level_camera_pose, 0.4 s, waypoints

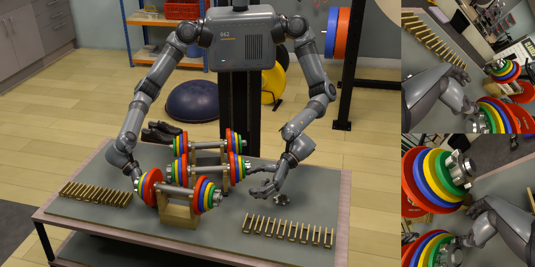R -175 914 1102, 96 29 0, -18 59 -78, 53, tips 16 14 124, 27 83 124, 6 84 124, -13 40 66. L 121 880 1089, -97 22 5, -5 -42 91, 56, tips 18 -11 124, 27 -83 124, 6 -83 125, -13 -40 67. Base. Camera 1727, -3 53 85, 100 6 0
R456728526596529500482559422053t500500500i500500500m500500500r500500500 L530720522403522505495458591056t500500500i500500500m500500500r500500500 B500500500

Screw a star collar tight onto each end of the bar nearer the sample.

R457727532596527494483540410061t500492500m500501500r500501499 L530714527403522505495458591058t499502499m500499500
